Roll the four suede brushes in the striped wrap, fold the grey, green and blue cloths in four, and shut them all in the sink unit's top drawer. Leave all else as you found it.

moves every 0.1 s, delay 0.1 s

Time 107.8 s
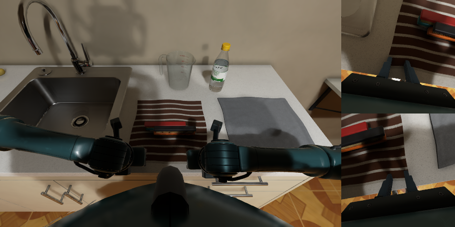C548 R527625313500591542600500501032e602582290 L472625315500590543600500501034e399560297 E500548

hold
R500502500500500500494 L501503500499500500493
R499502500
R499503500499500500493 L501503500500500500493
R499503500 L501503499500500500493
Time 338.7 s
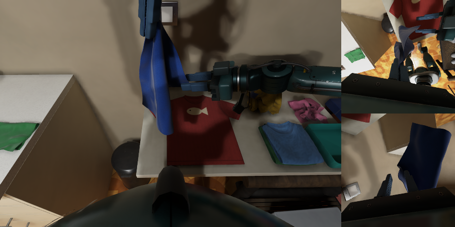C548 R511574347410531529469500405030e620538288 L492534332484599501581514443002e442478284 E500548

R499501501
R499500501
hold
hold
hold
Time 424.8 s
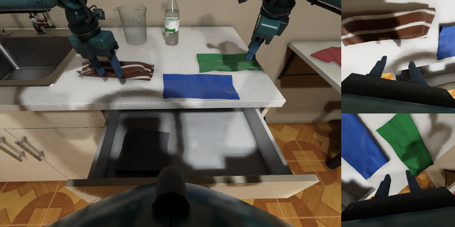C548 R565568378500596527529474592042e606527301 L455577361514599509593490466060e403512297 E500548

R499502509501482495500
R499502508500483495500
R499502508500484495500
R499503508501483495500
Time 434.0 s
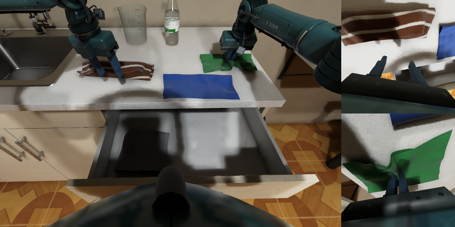C548 R560591405500594533400500500006e580539314 L455577361514599509593489466060e403512297 E500548

hold
R499504500500500501504
hold
R500504500500500500504
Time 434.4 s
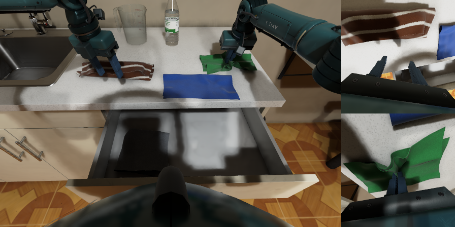C548 R560591405500594533400500500003e580539314 L455577361514599509593489466060e403512297 E500548

hold
hold
R500502500
R500500500
R500497500
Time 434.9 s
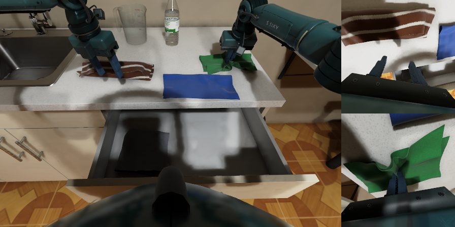C548 R560591405500594533400500500003e580539314 L455577361514599509593489466060e403512297 E500548

R500493500
R499491500
R499491499
R500492499
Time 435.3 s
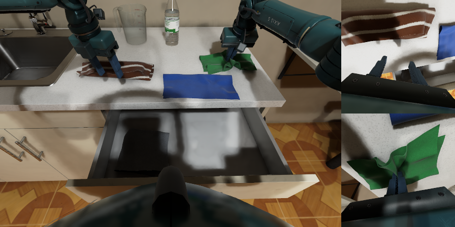C548 R560587405500594533400500500003e580537314 L455577361514599509593489466060e403512297 E500548

R501492500
R501492500
R500492499
R500494499
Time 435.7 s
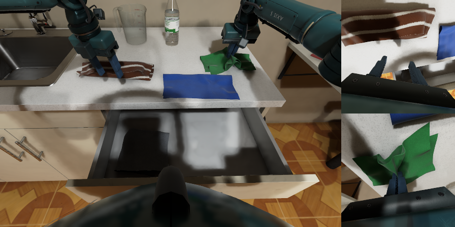C548 R560584404500594533400500500003e580535314 L455577361514599509593489466060e403512297 E500548

R500496500
hold
hold
R500500500
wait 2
R500498500
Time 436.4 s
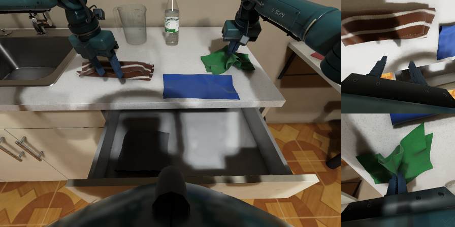C548 R560583404500594533400500500003e580535314 L455577361514599509593489466060e403512297 E500548

R500495500
R500493499
R500492499
R500490499
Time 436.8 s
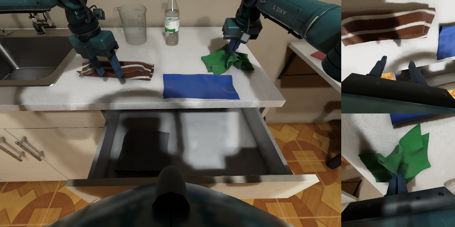C548 R560580404500594533400500500003e580533314 L455577361514599509593489466060e403512297 E500548

R500490500
R500491500
R500492499
R500493499
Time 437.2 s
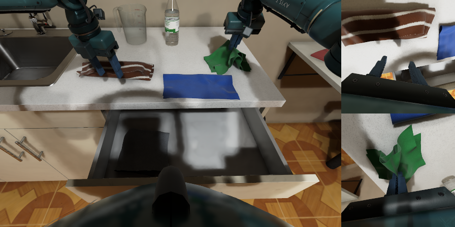C548 R560576404500594533400500500003e580531314 L455577361514599509593489466060e403512297 E500548

R500495500
hold
hold
R500500500
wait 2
R500498500
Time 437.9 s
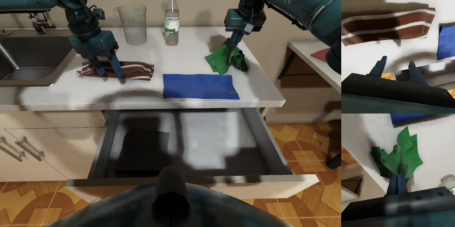C548 R560575404500594533400500500003e580531314 L455577361514599509593489466060e403512297 E500548

R500495500
R500492500
R500490499
R500488499
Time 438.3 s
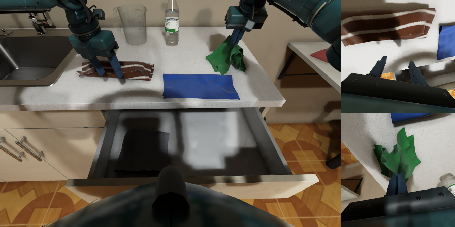C548 R560571404500594533400500500003e579529314 L455577361514599509593489466060e403512297 E500548

R500486500
R499486500
R500486499
R501485499
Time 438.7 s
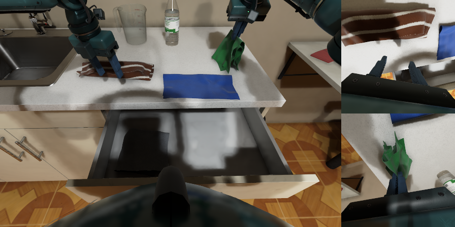C548 R560565404500594533400500500003e577526313 L455577361514599509593489466060e403512297 E500548

R500484500
R499484499
R500484497
R502482494
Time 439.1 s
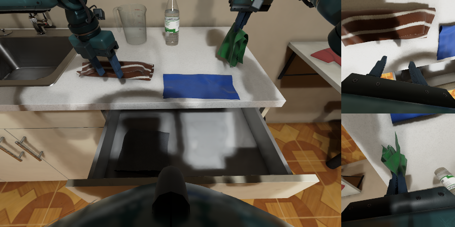C548 R560558403500594533400500500003e575523313 L455577361514599509593489466060e403512297 E500548

R503482491
R503485488
R502491486
R503496485
